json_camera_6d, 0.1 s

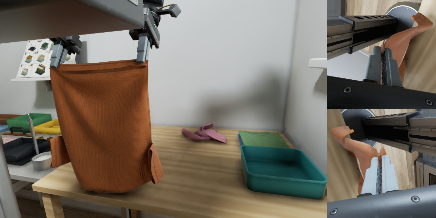R -57 -129 494, -10 95 -30, -26 -31 -91, 4. L -330 -135 576, -11 95 -29, 26 31 92, 4. Base. Camera 388, -5 -97 -24
{"right": {"position": [-0.057, -0.129, 0.494], "rotation": [0.961, 0.015, -0.275, -0.257, -0.311, -0.915], "gripper": 0.004}, "left": {"position": [-0.330, -0.135, 0.576], "rotation": [-0.961, -0.022, 0.277, 0.257, 0.309, 0.916], "gripper": 0.004}, "base": [0.000, 0.000, 0.000]}

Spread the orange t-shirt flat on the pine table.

{"right": {"position": [-0.053, -0.120, 0.510], "rotation": [0.960, 0.017, -0.279, -0.262, -0.290, -0.921], "gripper": 0.006}, "left": {"position": [-0.326, -0.126, 0.590], "rotation": [-0.960, -0.020, 0.278, 0.261, 0.279, 0.924], "gripper": 0.006}, "base": [0.000, 0.000, 0.000]}
